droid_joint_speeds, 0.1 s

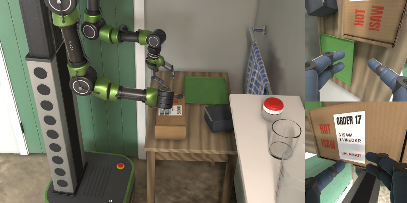R joints -3 -1 86 65 -93 81, 430 -44 138, -4 43 -90, 17 -89 -43, 35, tips 0 -28 145, 12 25 147, -12 24 147. L joints -15 -13 112 4 -108 23, 418 149 167, 50 6 -86, -86 -9 -50, 40, tips 0 29 145, 12 -28 147, -12 -27 146. Torso joints 771. Base. Camera 608 -1560 1357, -12 78 -61, 99 15 0

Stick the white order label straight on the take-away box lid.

[0.47, 0.11, 0.14, 0.00, -0.53, 0.02, 0.70, 0.000, 0.000, 0.000, 0.000, 0.000, 0.000, 0.000, 0.000, 0.000, 0.00, 0.00, 0.00, 0.00, 0.00, 0.00, 0.69, 0.000, 0.000, 0.000, 0.000, 0.000, 0.000, 0.000, 0.000, 0.000, 0.000, 0.000, 0.000, 0.00]
